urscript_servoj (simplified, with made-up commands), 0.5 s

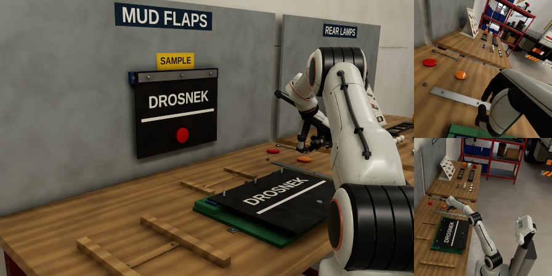R joints 50 50 57 -46 53 60, 557 -685 89, 21 -5 -98, -22 -98 1, 1, tips 24 49 155, 26 81 157, 9 62 104, -14 57 92, -30 56 83. Torso joints 508. Base. Camera -114 525 460, 68 -69 -23, -71 -70 1
servoj([0.8697, 0.8654, 0.9908, -0.8085, 0.9216, 1.0512])
rq_move(253)
set_thumb([0.024, 0.049, 0.155])
set_index([0.026, 0.081, 0.157])
set_middle([0.009, 0.062, 0.104])
set_ring([-0.014, 0.057, 0.092])
set_little([-0.030, 0.056, 0.083])
set_torso([0.508])
set_base([0.000, 0.000, 0.0000])

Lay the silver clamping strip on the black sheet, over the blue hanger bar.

servoj([0.9397, 0.9778, 0.8825, -0.6287, 0.7886, 0.8126])
rq_move(215)
set_thumb([0.024, 0.036, 0.155])
set_index([0.024, 0.097, 0.156])
set_middle([0.009, 0.062, 0.105])
set_ring([-0.014, 0.057, 0.094])
set_little([-0.030, 0.056, 0.084])
